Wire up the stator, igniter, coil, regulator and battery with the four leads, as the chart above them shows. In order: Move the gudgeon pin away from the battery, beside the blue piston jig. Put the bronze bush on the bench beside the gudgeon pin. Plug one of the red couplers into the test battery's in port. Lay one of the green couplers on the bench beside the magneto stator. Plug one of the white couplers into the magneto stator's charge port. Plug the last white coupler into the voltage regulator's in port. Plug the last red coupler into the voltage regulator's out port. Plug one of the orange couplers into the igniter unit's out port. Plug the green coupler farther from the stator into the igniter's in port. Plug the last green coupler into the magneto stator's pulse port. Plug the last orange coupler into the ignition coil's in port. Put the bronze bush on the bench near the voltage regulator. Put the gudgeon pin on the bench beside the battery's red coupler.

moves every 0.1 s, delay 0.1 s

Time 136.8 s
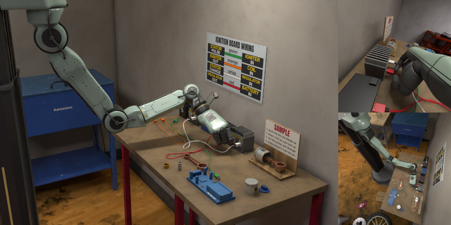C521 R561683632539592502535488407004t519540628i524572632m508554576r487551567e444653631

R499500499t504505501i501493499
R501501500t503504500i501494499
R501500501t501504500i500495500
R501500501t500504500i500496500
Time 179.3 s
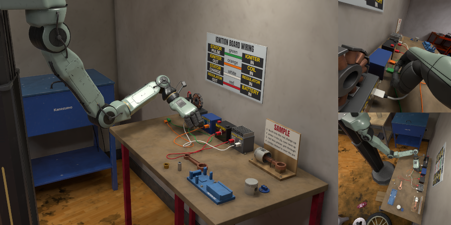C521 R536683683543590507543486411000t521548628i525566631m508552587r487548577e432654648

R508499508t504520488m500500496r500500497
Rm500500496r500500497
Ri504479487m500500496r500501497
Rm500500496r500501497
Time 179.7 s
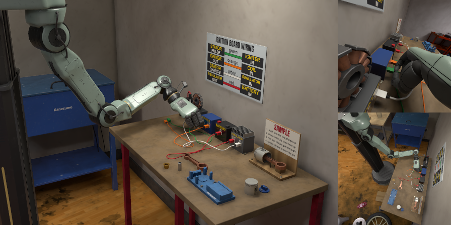C521 R536684683543590507543486411000t521549627i525566630m508552582r487549573e433654648

hold
R507498506t505518489m500500498r500500497
R504499503t504511493i503486491m500500501r500500501
R501500500t502499499i500499498m500501505r500499506
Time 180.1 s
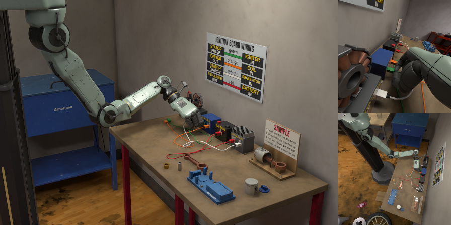C521 R536684683543590507543486411000t521549627i525566630m508553579r487549570e432654648

R501500500t501490502i499508501m500500506
Rt501495502i499504501m500500504r500499507
R498496499t501493503i499506502m500498505
R493492495t500494501i499508501m500499504r500500503
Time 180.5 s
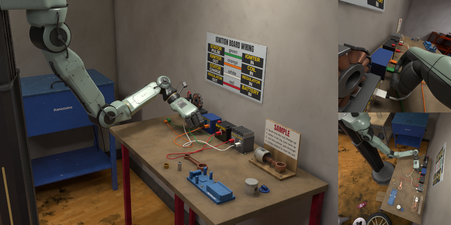C521 R536684683543590507544486411000t522542628i524570630m508553584r487548578e432654648

R486486492t500492500i499509500m500500504
R481481489t500494500i499506500
R480481489i500502500m500501502
R482486491t500499500
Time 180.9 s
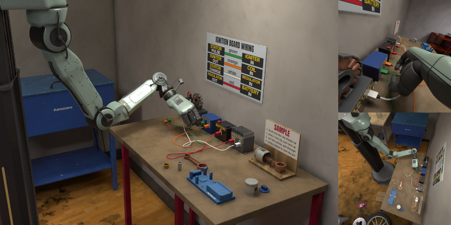C521 R530677679543590508544487411012t522535629i523579631m508552589r487548580e427657644

R490493495
R497498498
hold
hold
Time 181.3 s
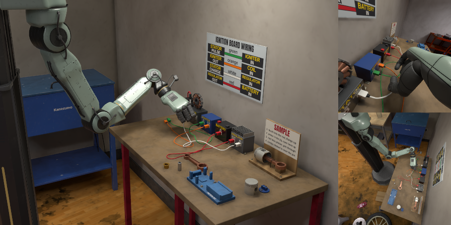C521 R526674678542590507544487411012t522534629i523579631m508553590r487548580e426658643

R499499501501497498500t500498500i500501500
R497498503502494496500
R494498505503490493500
R492497508504486491500
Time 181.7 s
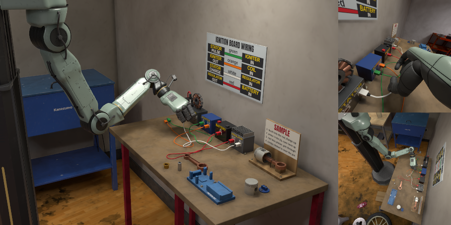C521 R525673679547587514551486415014t522533629i523580631m508553590r487548580e421661639

R491497509503484490500
R490497509503484489500
R490498510503484490500
R490498510502484491500
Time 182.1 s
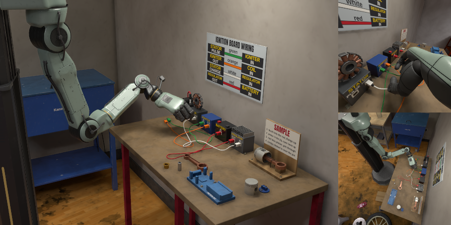C521 R521672684554580528566481427015t522533629i523580631m508553590r487548580e410665629

R490498510501483491500
R489499511500483492500
R489500511499483493500
R489500511497482494500
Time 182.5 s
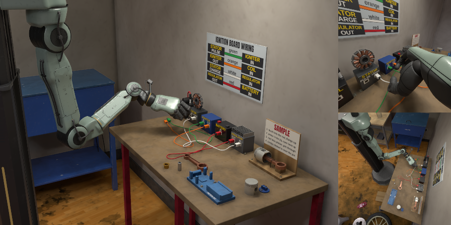C521 R517671689554573542579472446015t522533629i523580631m508553590r487548580e402667620

R489501511496482496500
R490501512496482497500
R490502512494482499500
R490503511493483501500
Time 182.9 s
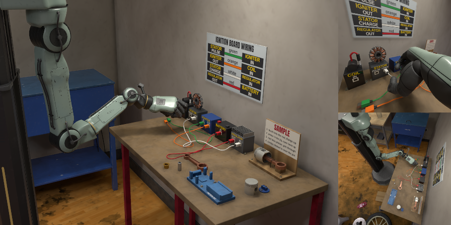C521 R511671696543574551590464475015t522533629i523580631m508553590r487548580e397667616

R490503511493483502500
R491504511492483504500
R492504510492484505500
R493505510492484506500
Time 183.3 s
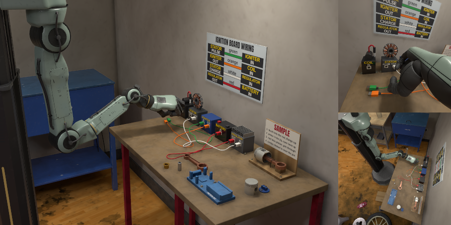C521 R507673700529581551594467499015t522532629i523580631m508553590r487548580e399667617

R494505510491484506500
R495506509491485507500
R496505507492487507500
R498504505494488506500
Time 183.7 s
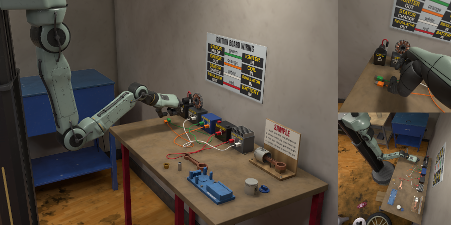C521 R503676704509589544594478525015t522532629i523580631m508553590r487548580e407666622

R499504503495491504500
R499503502496494503500
hold
hold
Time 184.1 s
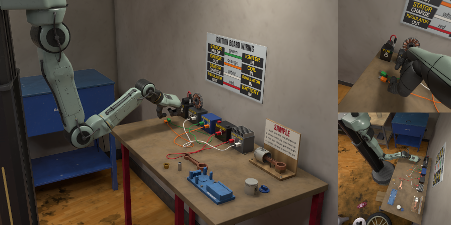C521 R502678705499592538591485538015t522532629i523580631m508553590r487548580e411666625

hold
R499504503498501506500t500502500i500498500
R497507507496503512500t500505500i500495500
R496507509495504513500i500495500
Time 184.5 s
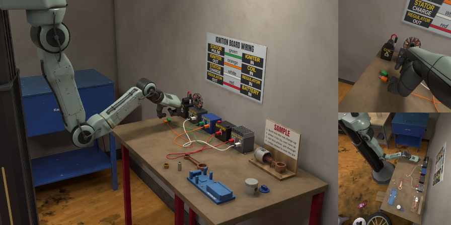C521 R502679706494593537593492537013t522533629i523579631m508553590r487548580e415665627

R495508509495503513500i500495500
R494510508495501511500t500502500i501495500
R493512508496500509500i501496500
R493512506498500505500t500502500
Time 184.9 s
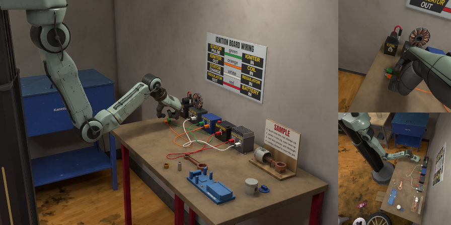C521 R499683709478593530594511533005t522538629i524572631m508553590r487548580e420662632

R495510503t500503500
R496507500t500503500
R496504499t500500499i500498499m500500499
R494502498t500503498i500495498m500500497r500500498
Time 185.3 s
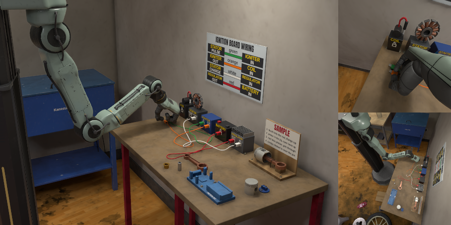C521 R496687710476592530593514533002t522541629i525570631m508553590r487548580e419663632

R490502496t501506497i501493497m500499496r500500496
R486502495m500500496
R485501495t500500502i499505502m500500503r500500502
R486500495m500500503
